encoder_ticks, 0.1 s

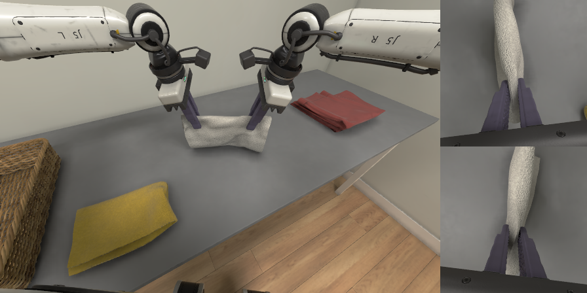R joints 110 24 -102 85 -75 71 -36, 551 -48 934, 20 22 -95, 97 7 22, 15. L joints 114 35 -107 94 -76 70 -31, 540 119 934, 23 -19 -95, -97 -7 -23, 14. Torso joints 264. Base. Head 6 46. Camera 150 8 1234, 69 7 -72, 10 -100 0
3299,2323,887,3013,1192,2858,1636,15,3347,2449,835,3117,1186,2842,1697,14,264,0,0,2048,2112,2569

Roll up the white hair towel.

3287,2337,884,3049,1199,2859,1657,12,3334,2458,832,3145,1195,2846,1714,9,264,0,0,2048,2112,2569
